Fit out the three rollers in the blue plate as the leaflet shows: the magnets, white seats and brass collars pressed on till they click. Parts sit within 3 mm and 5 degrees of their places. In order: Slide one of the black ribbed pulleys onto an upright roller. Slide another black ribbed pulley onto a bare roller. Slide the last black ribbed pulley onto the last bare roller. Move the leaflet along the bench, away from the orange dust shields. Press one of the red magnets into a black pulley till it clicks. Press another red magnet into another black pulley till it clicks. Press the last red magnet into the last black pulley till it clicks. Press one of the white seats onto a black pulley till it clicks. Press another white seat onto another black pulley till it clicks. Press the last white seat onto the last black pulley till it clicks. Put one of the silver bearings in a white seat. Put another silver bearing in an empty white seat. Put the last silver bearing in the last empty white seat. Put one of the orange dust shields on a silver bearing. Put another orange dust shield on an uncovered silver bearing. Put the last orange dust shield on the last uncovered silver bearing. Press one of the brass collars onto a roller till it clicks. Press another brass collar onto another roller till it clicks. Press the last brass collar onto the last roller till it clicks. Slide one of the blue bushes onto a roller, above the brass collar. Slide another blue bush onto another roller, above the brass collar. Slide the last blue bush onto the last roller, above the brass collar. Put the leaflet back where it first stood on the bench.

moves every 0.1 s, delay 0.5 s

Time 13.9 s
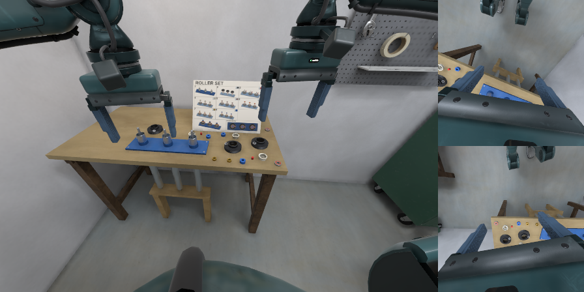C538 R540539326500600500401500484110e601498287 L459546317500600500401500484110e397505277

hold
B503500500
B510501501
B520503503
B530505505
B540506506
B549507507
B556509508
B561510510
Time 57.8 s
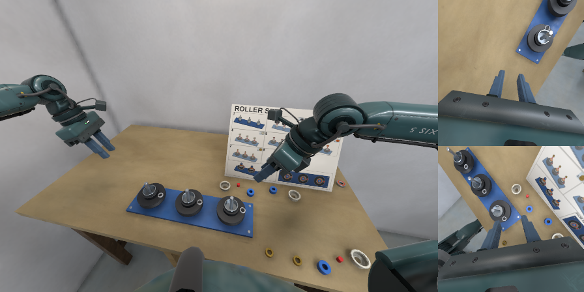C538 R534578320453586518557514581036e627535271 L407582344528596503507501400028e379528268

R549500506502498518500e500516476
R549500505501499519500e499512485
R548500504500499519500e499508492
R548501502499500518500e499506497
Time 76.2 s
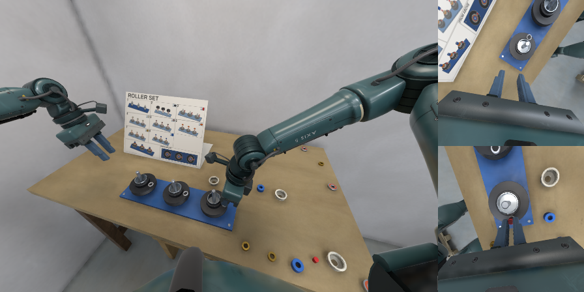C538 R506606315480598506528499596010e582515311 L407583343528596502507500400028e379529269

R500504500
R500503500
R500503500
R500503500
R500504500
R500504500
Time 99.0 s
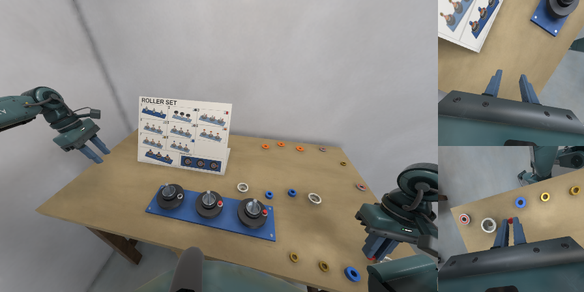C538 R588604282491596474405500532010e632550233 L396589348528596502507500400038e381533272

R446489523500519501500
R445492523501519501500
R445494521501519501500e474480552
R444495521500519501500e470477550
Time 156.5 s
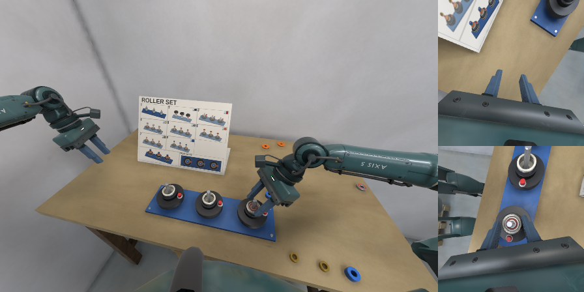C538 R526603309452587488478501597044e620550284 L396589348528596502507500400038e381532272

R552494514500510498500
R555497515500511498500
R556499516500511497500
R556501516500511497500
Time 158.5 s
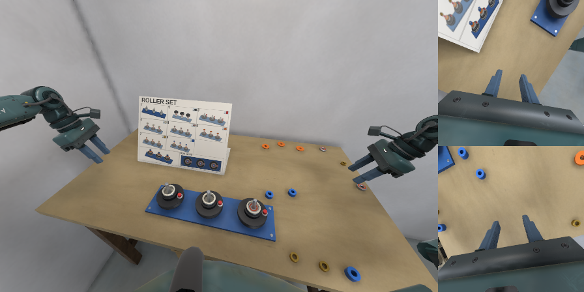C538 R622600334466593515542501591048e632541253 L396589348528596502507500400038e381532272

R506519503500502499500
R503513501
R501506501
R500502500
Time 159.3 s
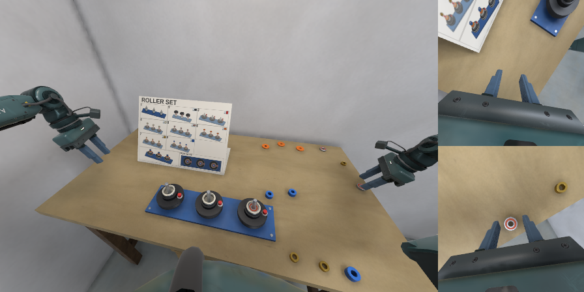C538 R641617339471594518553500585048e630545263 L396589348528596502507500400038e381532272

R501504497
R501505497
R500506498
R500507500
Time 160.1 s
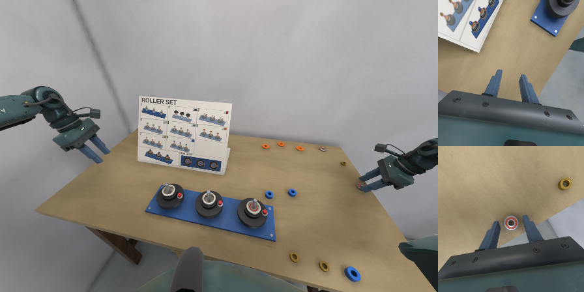C538 R641619338471594518553500585048e630545262 L396589348528596502507500400038e381532272

hold
R500501500500500500460
R500500500500500500460
R499500500500500500460
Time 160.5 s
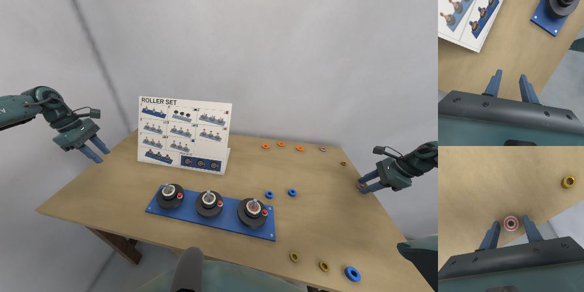C538 R641621338471594519553500585048e630545263 L396589348528596502507500400038e381532272

R500500500500500500465
R500500500
hold
hold
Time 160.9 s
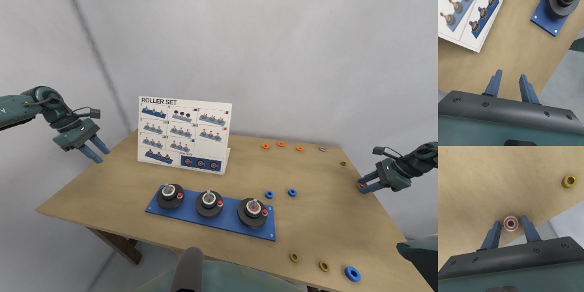C538 R641622338471594519553500585035e630546263 L396589348528596502507500400038e381532272

hold
R500493500
R498485500
R491473499
R482465499
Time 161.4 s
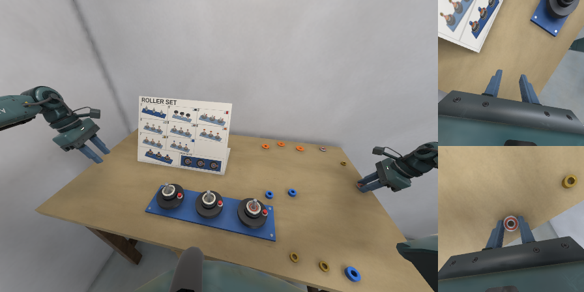C538 R641622338471594519553500585030e630546263 L396589348528596502507500400038e381532272

R469462498
R458466497499499501500
R450472496
R447477496
R445481495
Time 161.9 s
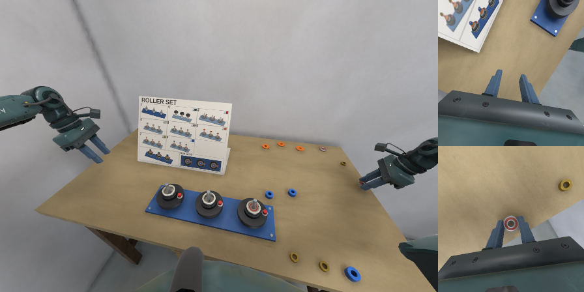C538 R639614338471594519553499585030e631543259 L396589348528596502507500400038e381532272

R445484495
R444487496
R443489496
R442491495
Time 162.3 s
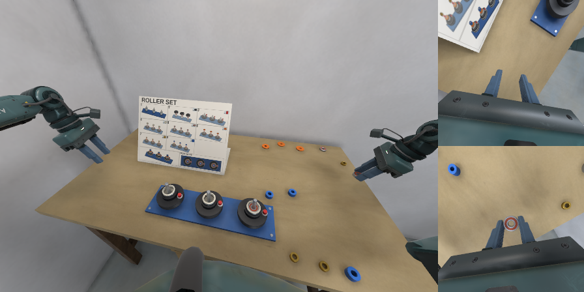C538 R618600337471594518553500585030e632540253 L396589348528596502507500400038e381532272

R443492495
R442493495
R443494495
R442495495e491504532 Le500500499
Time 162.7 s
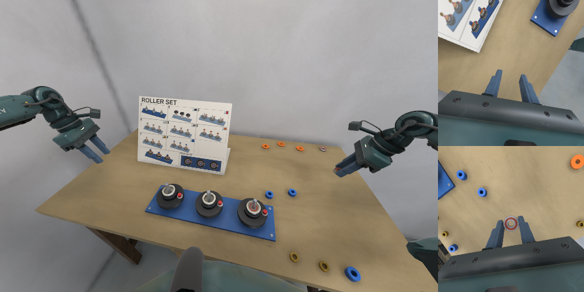C538 R598595335471594518553500585030e632540254 L396589348528596502507500400038e381532272

R442495495e488502537
R442495496
R443497495
R443497495
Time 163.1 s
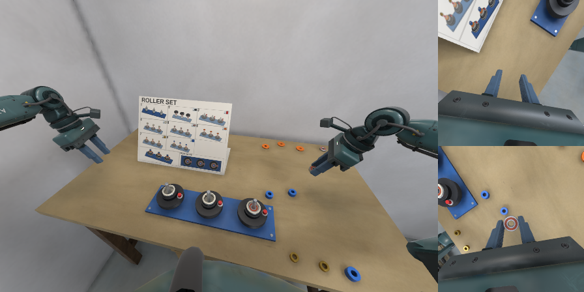C538 R574592334471594518553500585030e630543263 L396589348528596502507500400038e381532272

R442497495
R442498495499500500500
R442499495e461500544
R443499495
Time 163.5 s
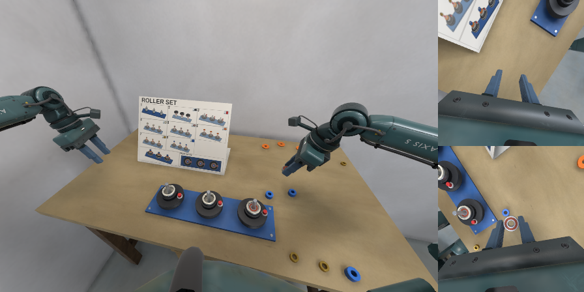C538 R550590332471594518553500585030e624544279 L396589348528596502507500400038e381532272

R443499495
R443500495
R442500495
R442500495
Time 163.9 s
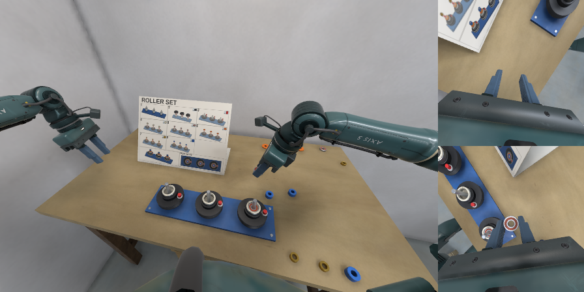C538 R526589330472594518553500585030e609546298 L396589348528596502507500400038e381532272

R443500495
R444501495
R445502495e445498510
R449504495e451497506
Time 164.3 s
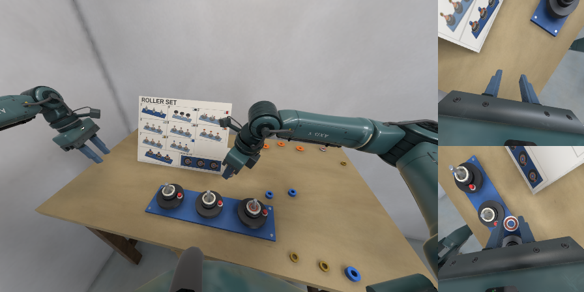C538 R502589329472594518553500585030e588546313 L396589348528596502507500400038e381532272

R456505496
R466506498
R474506499
R484508498
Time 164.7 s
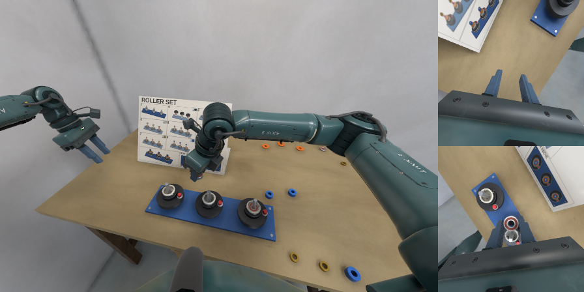C538 R478589327472594518553500585030e565546320 L396589348528596502507500400038e381532272

R492507499
R498504500
hold
R500500500
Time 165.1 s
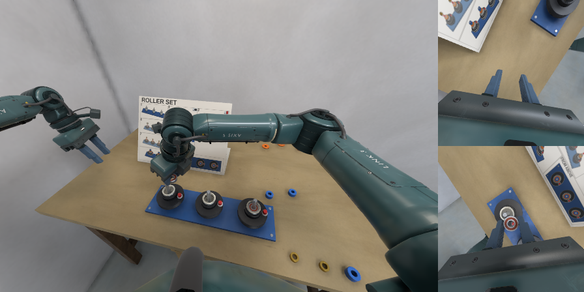C538 R461591326472594518553500585030e550546320 L396589348528596502507500400038e381532272

hold
hold
R500500500
R501501501
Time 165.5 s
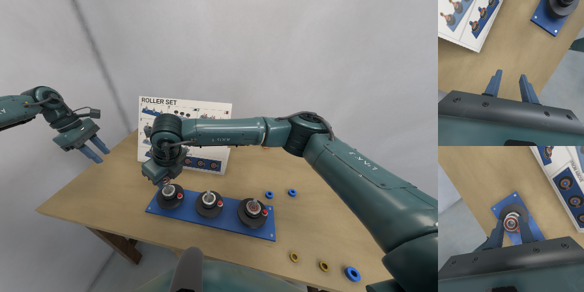C538 R458594325471594518553500585030e548547320 L396589348528596502507500400038e381532272

R501502501
R500503501
R500503500
R500504500
R500505500
R500507500
R500509500
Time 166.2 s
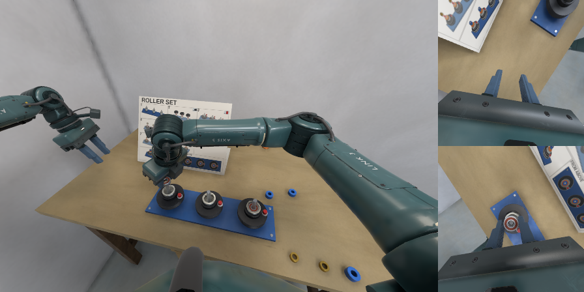C538 R458594326471594518553500585030e548547320 L396589348528596502507500400038e381532272

R500512500
R500511500
R500511500
R500510501
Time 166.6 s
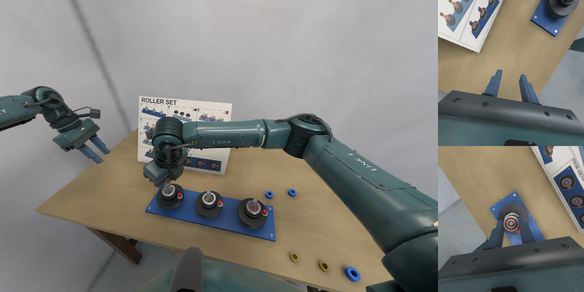C538 R458596326471594518553500585030e548548320 L396589348528596502507500400038e381532272

R500508501
R500506501
R500504501500500500513
hold
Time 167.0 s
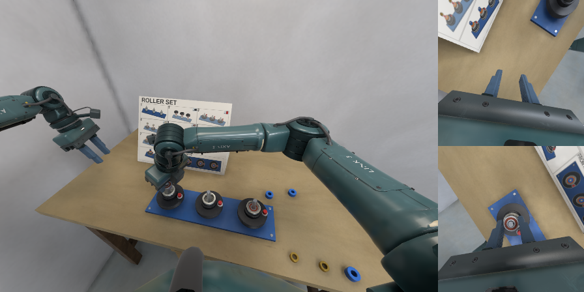C538 R458600326471594518553500585030e548551320 L396589348528596502507500400038e381532272

hold
R500500499
hold
hold
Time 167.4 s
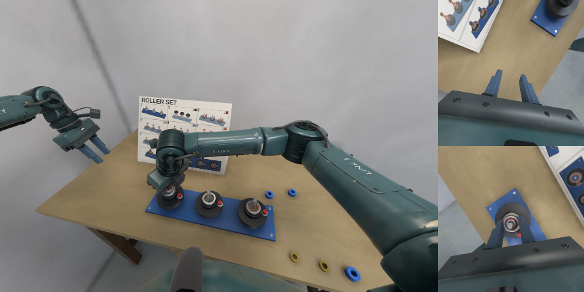C538 R458604326471594518553500585030e548552319 L396589348528596502507500400038e381532272

hold
R500494500
R500485500
R500472500
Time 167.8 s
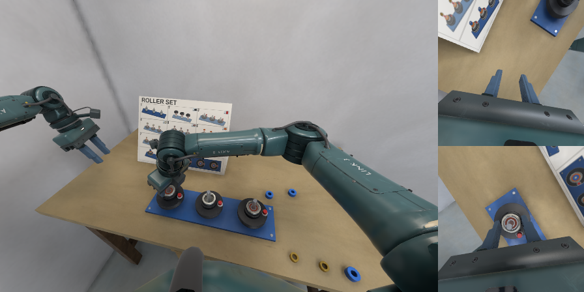C538 R458604326471594518553500585043e548552319 L396589348528596502507500400038e381532272

R502463501500501500504
R507461502500502500500
R515468504500505500500
R528482509500509501500
R540494513501512501500
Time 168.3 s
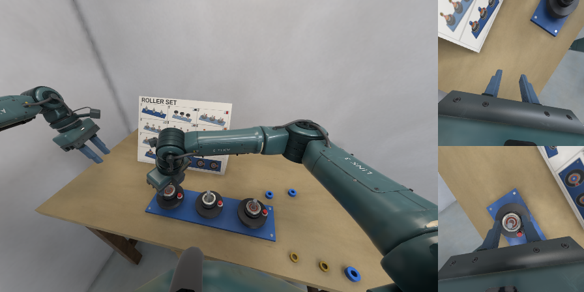C538 R458600326471594518553500585043e548549320 L396589348528596502507500400038e381532272

R549500516501515501500
R553500516501517501500
R555500516501518501500
R556501517501518501500
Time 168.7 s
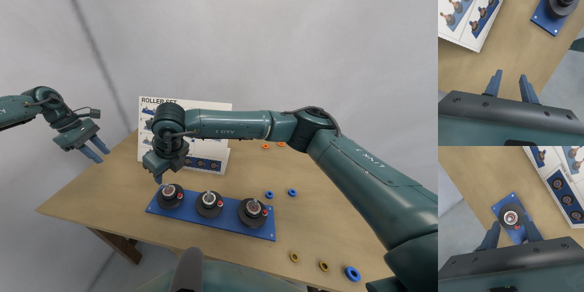C538 R463585327472594520557500582047e554543320 L396589348528596502507500400038e381532272

R556501518501518501500
R556501518501518500500
R556500517501518500500e543496480
R556500517502518500500
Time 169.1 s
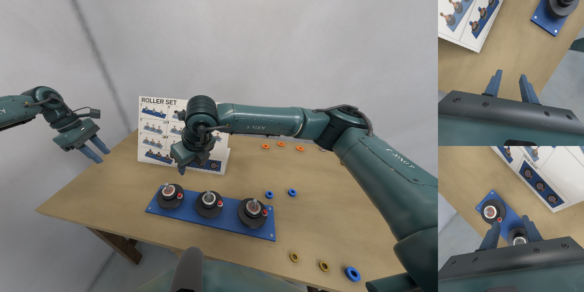C538 R483585333475593527574500567047e573543318 L396589348528596502507500400038e381533272

R556500517502517500500
R556501517502517500500
R556501518502518500500
R556501517501518500500
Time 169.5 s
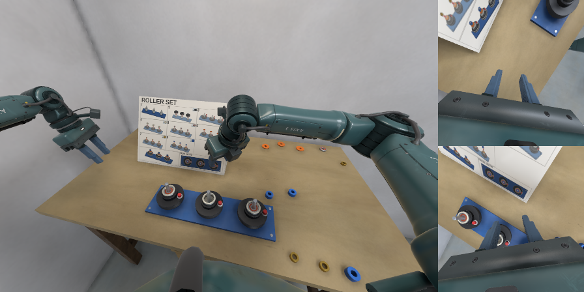C538 R507585340482592535589500546047e592544311 L396589348528596502507500400038e381533272

R556502517501518500500
R557502518502518500500
R556503518502518500500
R556504517502518499500e517498478
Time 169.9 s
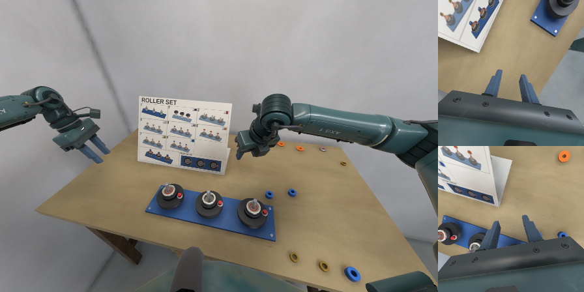C538 R530585347490591541598500522047e607544300 L396589348528596502507500400038e381532272

R556505517502518499500e514498480
R556505517502518499500e511497484
R556507517502518499500
R555508517502517499500
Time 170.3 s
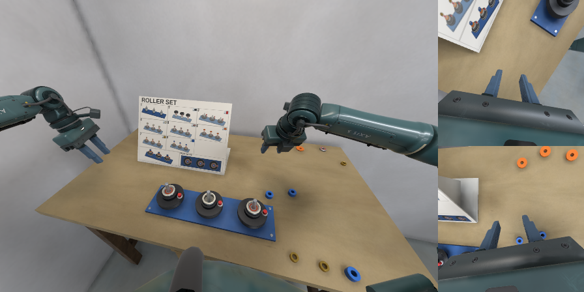C538 R557586354502590544600501493047e617544289 L396589348528596502507500400038e381532272

R554512516502517499500
R553514516502517499500
R547517514501515499500
R539519512501512499500
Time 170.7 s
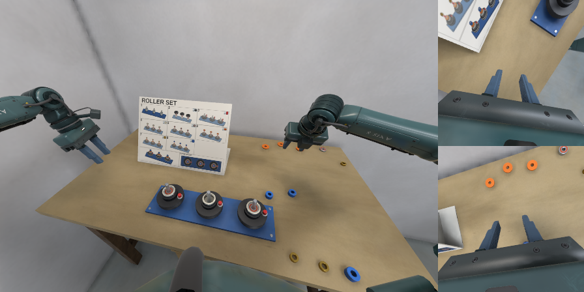C538 R577588360513589544596500471047e622544282 L396589348528596502507500400038e381533272

R527521508501509499500
R518520506501506499500
R509516503501503500500
R504512501
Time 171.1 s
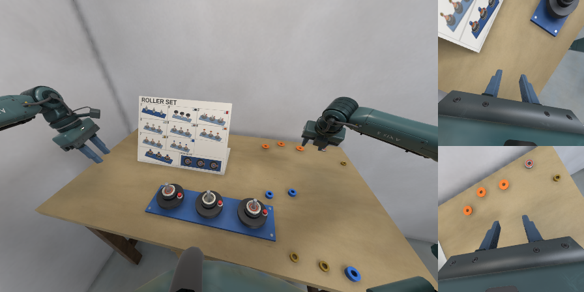C538 R600593367525587542586500448047e624545280 L396589348528596502507500400038e381532272

R501506500
hold
hold
B500499500
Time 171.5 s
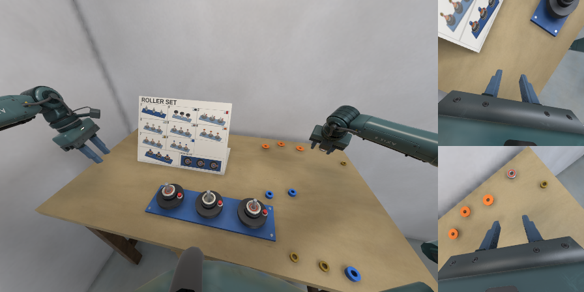C538 R610601370530587539579500439047e623547280 L396589348528596502507500400038e381532272

B498496501
B496491504
B493484507
B490477509
B488471511
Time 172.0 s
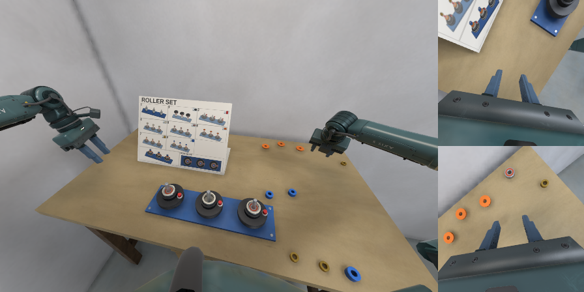C538 R611603370530587540579501439047e623547280 L396589348528596502507500400038e381532272

B486467513
B486465514
B485464515
B485465514
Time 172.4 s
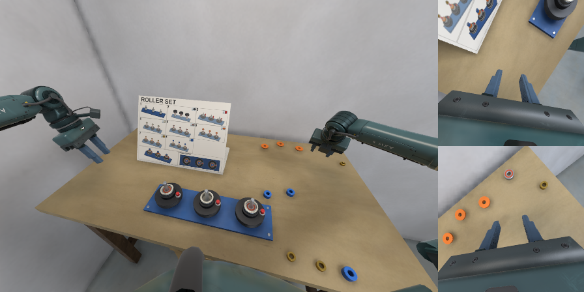C538 R611603370530587540579501439047e625547280 L397589348528596502507500400038e383532271

B486466514
B488470512
B490474510
B491480508
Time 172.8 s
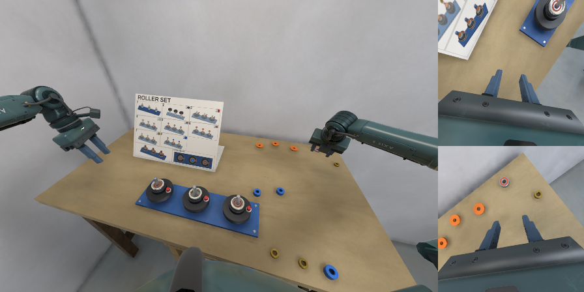C538 R611603370530587540579501439047e625547280 L396589348528596502507500400038e383532271

B494487506
B497494503
hold
hold
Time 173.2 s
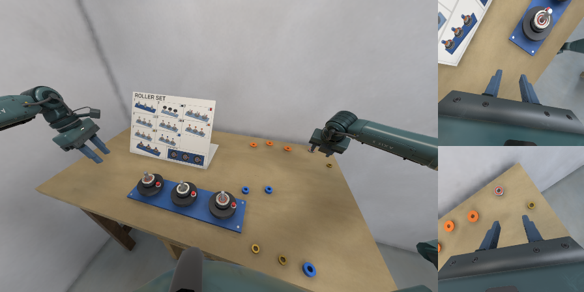C538 R611603370530587540579501439047e624547280 L396589348528596502507500400038e382532271

hold
hold
R500494500 L496495498
R500487501 L490491496500500499500
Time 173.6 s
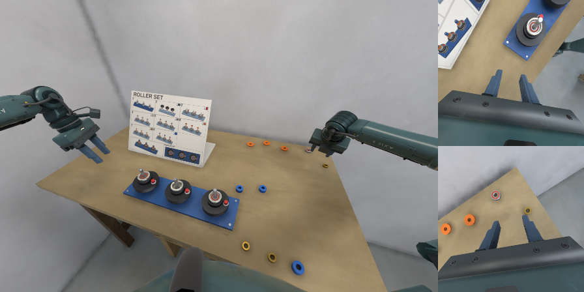C538 R611603370530587540579501439047e623547280 L396589348528596502507500400038e381532272

R502481506 L477490491500500498500
R504480515 L466493486500500497500
R508488529 L460497484500500497500
R511499540 L461501484501500497500
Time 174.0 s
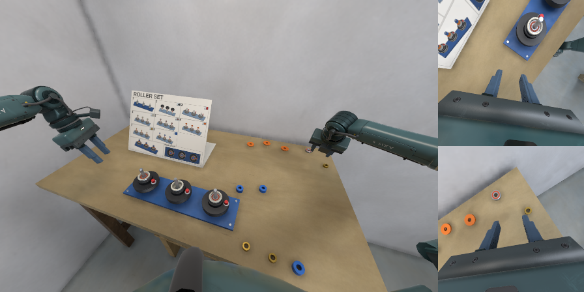C538 R611603370530587540579501439047e623547280 L396589347528596502507500400038e381532272

R513513545 L467505487
R512524542500500499500 L475507490500500498500
R509533532 L485508494
R506537520 L492507497
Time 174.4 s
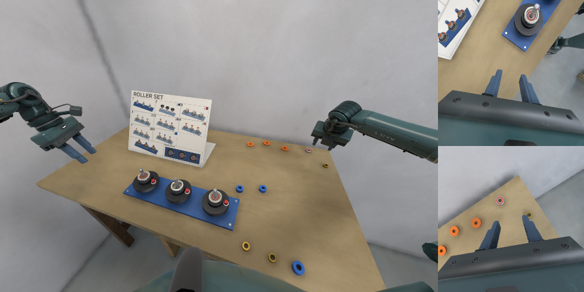C538 R613596379530587540579501438047e621546284 L382585342532595502507500400038e378533267

R503534510
R502528505 L499502500
R501520502 L500501500
R500513501
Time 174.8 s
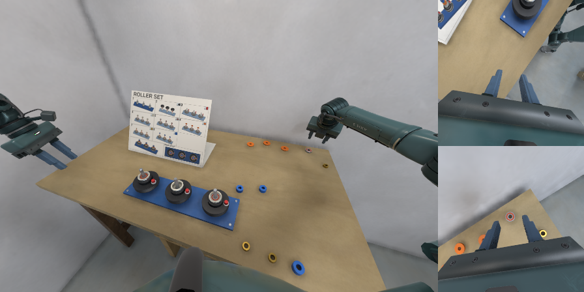C538 R618606394530587539579500438047e610550297 L373588338534594503507500400038e376535265

R500506500
hold
R500500500
hold
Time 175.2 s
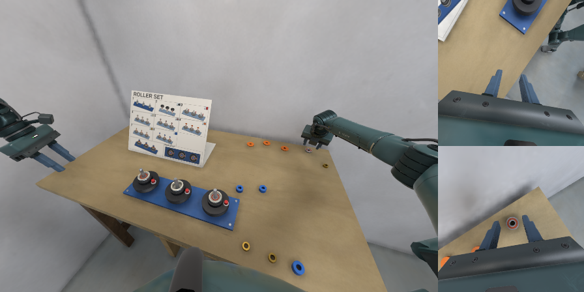C538 R619615396531587539579500439047e605555301 L372589338534594502507500400038e376536265

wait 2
R500502500
R500504500
R500507500
R500508500
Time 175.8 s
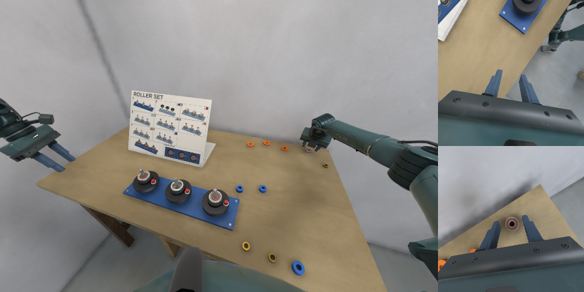C538 R618617396531587539579500439047e605556301 L372589338534594502507500400038e376535265

R501507500
R501506500
R500504500
hold
R500501500
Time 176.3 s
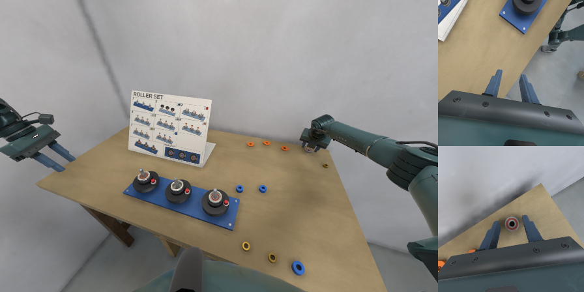C538 R618619396531587539579500439047e604557301 L372589338534594502507500400038e376535265

R500501500500501500460
R500500500500501500460
R500500500500500500460
R499500500500499500461
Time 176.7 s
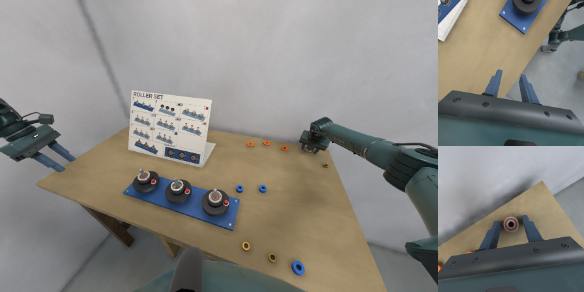C538 R619621396531587539579500439047e604558301 L372589338534594502507500400038e376535265

hold
hold
hold
hold
R500494500
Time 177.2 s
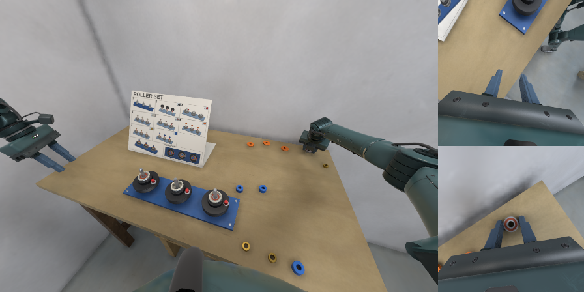C538 R619621396531586539579500438031e604558301 L372589338534594502507500400038e376535265

R499486500
R493474498
R486465494500499500500
R474462489500497500500
R464465484500496500500
R456471481499496500500e510487491
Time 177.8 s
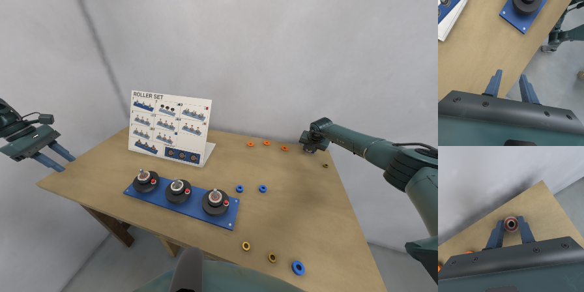C538 R618620396531587539579500439030e604557301 L372589338534594502507500400038e376535265

R453476480499496501500e506489495
R451481479499495501500e503492498
R450485478499495500500e501495499
R449487478500495500500e496496505
